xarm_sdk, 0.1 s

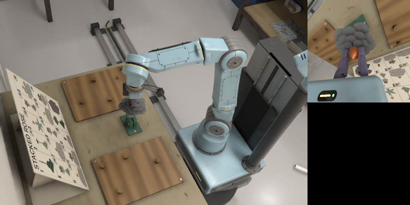R 441 -91 155, -1 1 -100, 34 94 0, 21. Camera 799 595 1166, -34 -52 -79, -90 41 11
arm.set_servo_cartesian([440.8, -90.7, 155.3, 179.8, -0.7, 160.0])
arm.set_gripper_position(252)

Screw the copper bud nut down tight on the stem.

arm.set_servo_cartesian([444.9, -93.1, 155.3, 179.8, -0.7, 135.1])
arm.set_gripper_position(147)
